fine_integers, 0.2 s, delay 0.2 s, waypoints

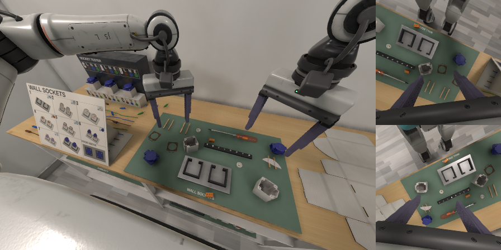R 413 -121 268, 0 0 -100, 55 84 0, 103. L 427 170 229, -1 0 -100, -54 84 0, 88. Base. Camera 146 24 545, 64 21 -74, 31 -95 0
41347,-12134,26791,8996,30064,-20,10290,42671,16985,22873,8778,-30093,-44,8778,0,0,0

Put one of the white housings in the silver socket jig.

38892,-16782,17145,19535,24654,-54,7490,44685,14642,17086,18402,-25397,44,7522,-5,4,-2
